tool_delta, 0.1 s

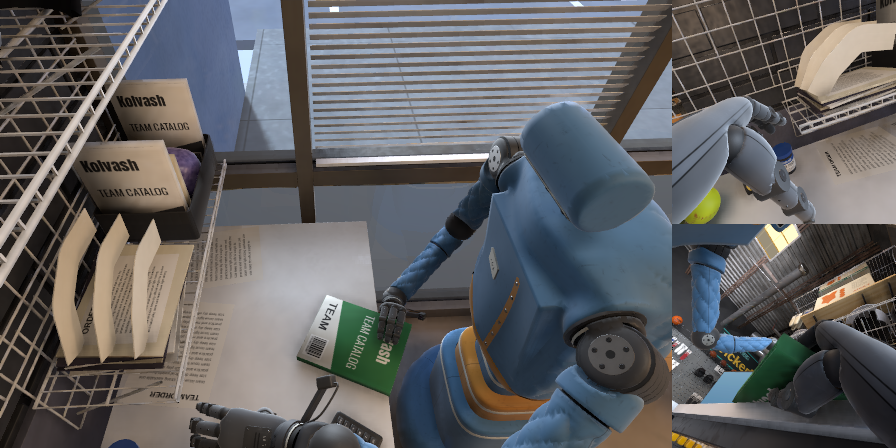R 137 994 503, -27 0 -96, 0 -100 0, 18, tips 17 27 124, 25 62 125, 6 63 124, -14 62 121. L -170 742 239, -36 84 40, 93 36 7, 96, tips 17 13 122, 29 -106 123, 6 -107 125, -18 -107 121. Camera 1758, 0 74 67, 100 0 0

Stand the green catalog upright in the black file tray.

R500501500499500501483t505538483i498477490m500489495r501494498 L500500500t500500500m500500500
